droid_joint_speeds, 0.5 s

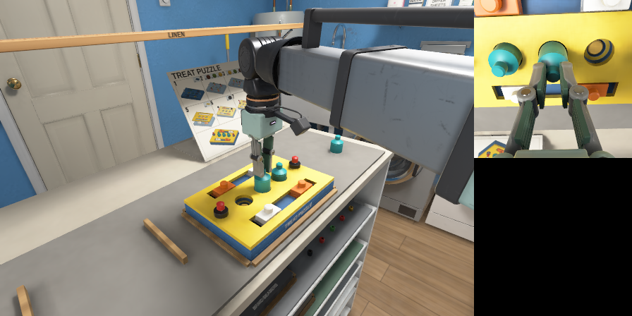R joints 21 93 104 104 0 -93 -21, 675 -238 104, 0 0 -100, 0 100 0, 14. Torso joints 668. Camera 355 143 387, 64 -61 -46, -71 -71 -4

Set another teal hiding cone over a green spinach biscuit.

[0.00, -0.03, 0.000, 0.000, 0.00, 0.03, 0.00, 0.74, 0.000]
